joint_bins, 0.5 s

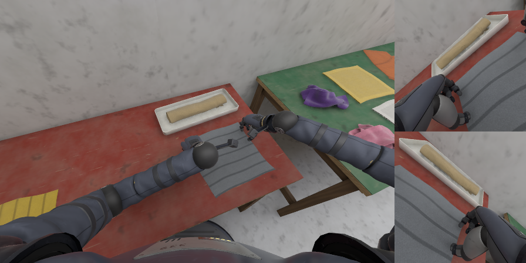R joints 46 56 -69 106 45 -47 32, 528 -216 825, 1 1 -100, 91 42 1, 25, tips 15 19 125, 15 74 126, 6 43 74, -10 40 66, -22 39 60. L joints 27 8 -64 110 -11 -109 78, 429 2 824, 2 1 -100, -94 -35 -2, 25, tips 15 -19 125, 15 -74 125, 6 -43 74, -10 -40 66, -21 -39 60. Torso joints 705. Base. Head 0 54. Camera 123 0 1407, 58 0 -81, 0 -100 0

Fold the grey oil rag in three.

126 126 128 126 126 130 128 66 128 128 128 128 128 128 128 128 128 128 128 128 128 128 128 126 130 128 127 127 131 129 66 128 128 128 128 128 128 128 128 128 128 128 128 128 128 128 128 128 128 128 128 128
